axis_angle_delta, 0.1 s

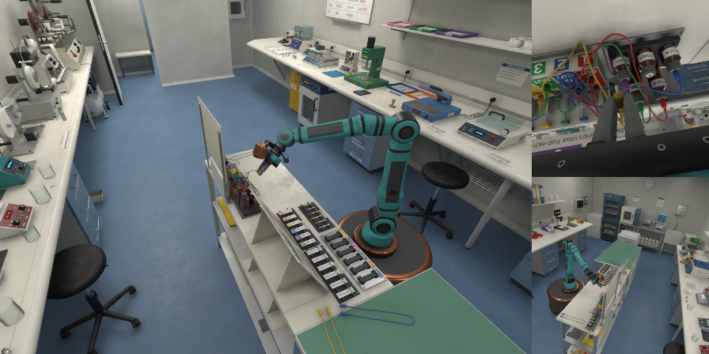R 726 -254 145, 71 11 -69, -16 99 0, 11. Camera 1104 882 981, -28 -76 -59, -94 35 -1

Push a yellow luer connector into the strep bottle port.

position: 2.6 4.0 -0.4; rotation: 0.12 -0.95 -0.29 15.6; gripper: 0.0
